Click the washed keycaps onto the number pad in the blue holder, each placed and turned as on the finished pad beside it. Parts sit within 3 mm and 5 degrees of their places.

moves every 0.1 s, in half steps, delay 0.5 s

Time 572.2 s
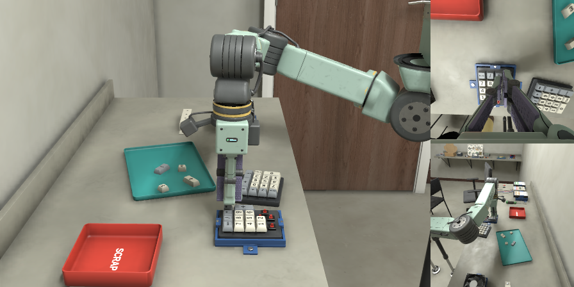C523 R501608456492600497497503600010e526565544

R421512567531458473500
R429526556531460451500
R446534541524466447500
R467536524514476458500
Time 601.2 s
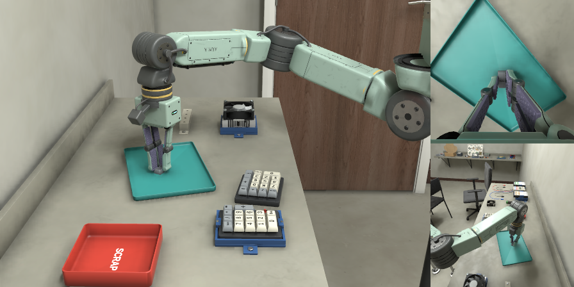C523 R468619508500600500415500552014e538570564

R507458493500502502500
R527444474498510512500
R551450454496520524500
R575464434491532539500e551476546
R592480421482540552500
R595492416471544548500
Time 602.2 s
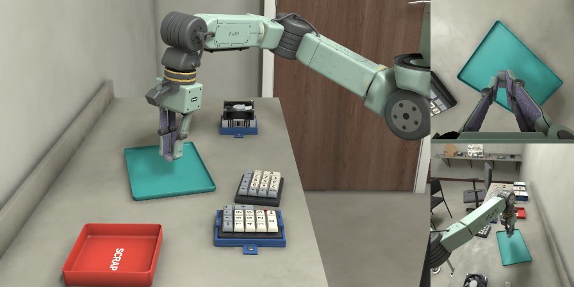C523 R480607497477597498427484567014e548561571

R579504411488548445500e413504407
R569508421503544442500e426484395
R557512435512538447500
R537516454513528464500
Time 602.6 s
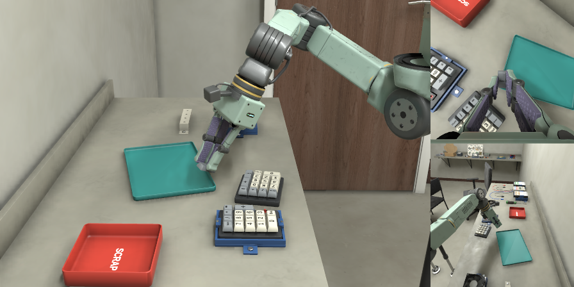C523 R500606478455588488458491590014e550558571

R524518470508520477500e469510450
R510512488504510491500e481518480
R503504496
hold
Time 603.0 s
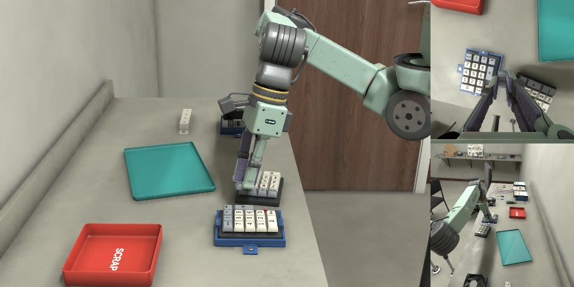C523 R515607461485599494491505599014e534556551

hold
hold
R498508500
R498514500
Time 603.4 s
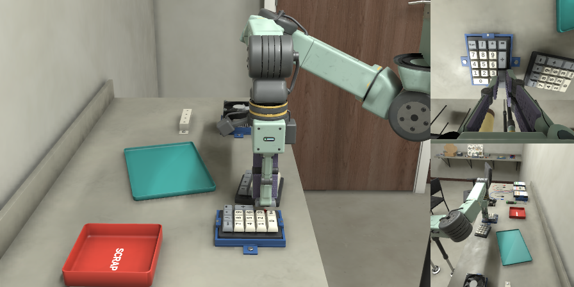C523 R519610455500600500504500600014e530557544

R500514500
R500510500500500500510
R500504500500500500504
R500502500
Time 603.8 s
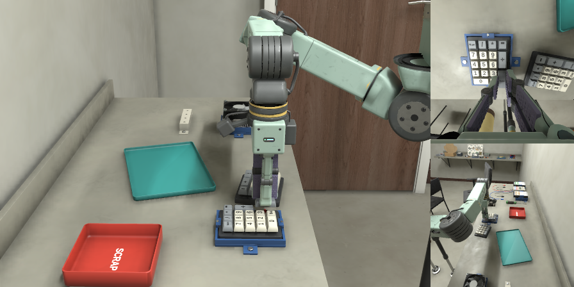C523 R519611455500600500504500600014e530558544

hold
hold
hold
hold
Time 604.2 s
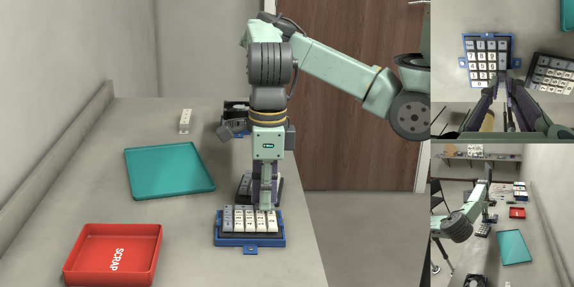C523 R519613455500600500504500600014e529558544

hold
R500500500500500500482
hold
hold
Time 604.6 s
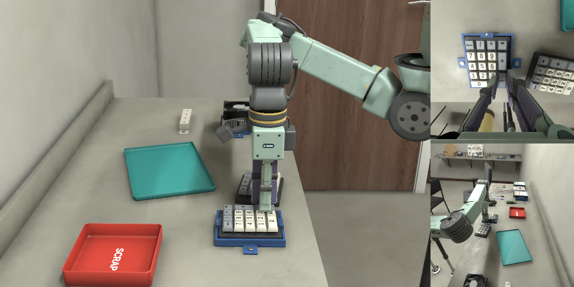C523 R519613455500600500504500600018e529558545

hold
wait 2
R500504500
R500512500
R500518500
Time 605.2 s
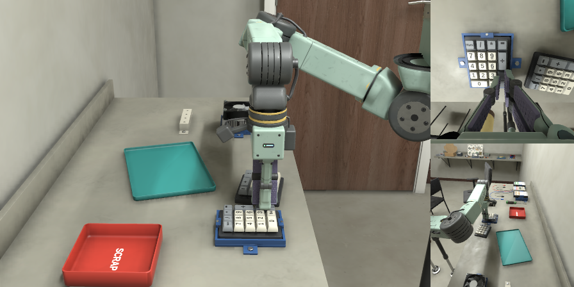C523 R519613455500600500504500600000e529558545

R500524500
R500528500
hold
hold
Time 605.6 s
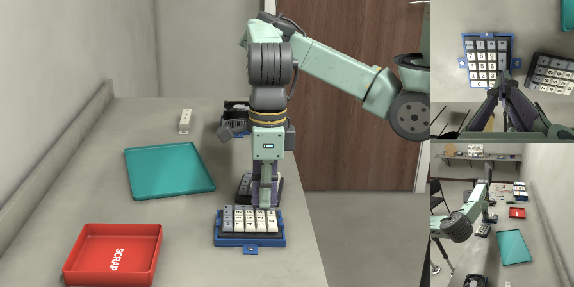C523 R519613455500600500504500600000e529559545

R500498500
R500472500500498498540
R498464498497492506540
R499470496496486513540
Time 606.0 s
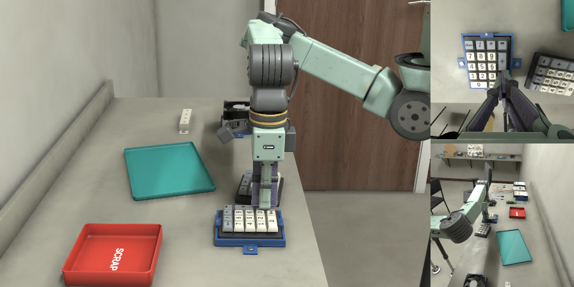C523 R519613455499600500504500600000e529559545

R495478495494478519540
R493478493493472525540
R495474493493468529540
R496472491490464531540e510504522
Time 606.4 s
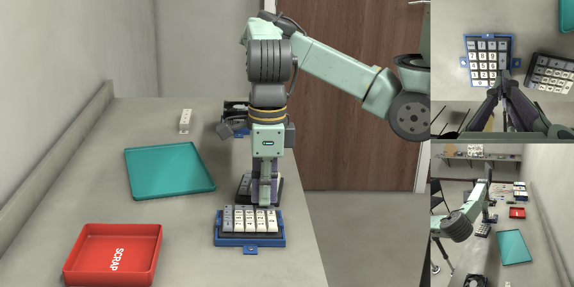C523 R519609455498600499501501600004e530557545

R494472491491464529540e507512526
R493472493491464529540
R496474491493468527533
R495478493494474523500
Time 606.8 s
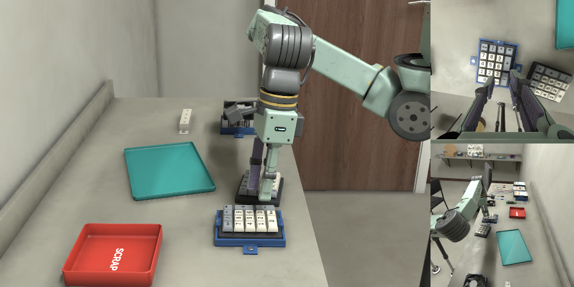C523 R518604454481598493482503598039e533555548

R495484493495480517500
R496490497496486513500
R500494498
hold
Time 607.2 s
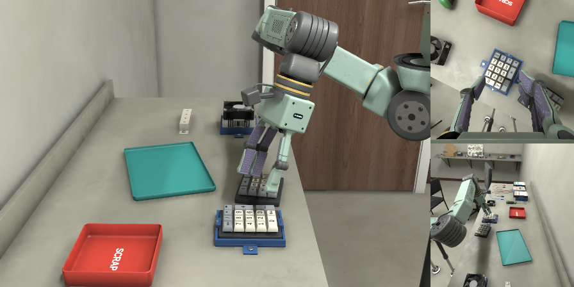C523 R517598452464591480456502590074e535557553

hold
hold
hold
hold
